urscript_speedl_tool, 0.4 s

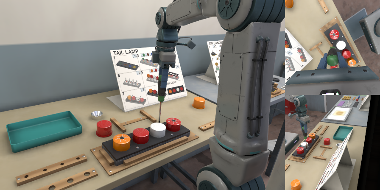R 90 272 756, 0 100 1, 12 0 -99, 31. Base. Camera 1351, 2 40 92, 100 -6 0

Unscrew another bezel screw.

speedl(in_tool([0.002, -0.003, 0.018, 0.01, 0.00, 1.36]), a=5)
rq_move(254)
set_base([0.000, 0.000, 0.000])
